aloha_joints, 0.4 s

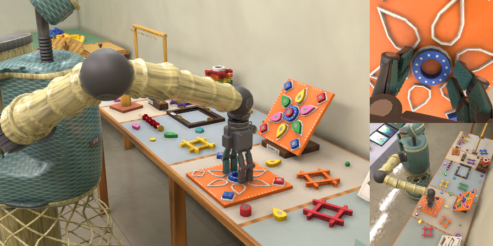R joints 121 24 59 104 115 68 17, 700 -1 836, 0 0 -100, 78 -63 0, 66. Torso joints 453. Base. Camera 1026 -1325 1487, -33 88 -34, 94 34 -3
[2.107, 0.418, 1.025, 1.822, 2.001, 1.188, 0.295, 0.59, 0.453, 0.000, 0.000, 0.000]

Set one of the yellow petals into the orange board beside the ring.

[2.121, 0.420, 1.036, 1.816, 2.018, 1.207, 0.288, 0.59, 0.453, 0.000, 0.000, 0.000]
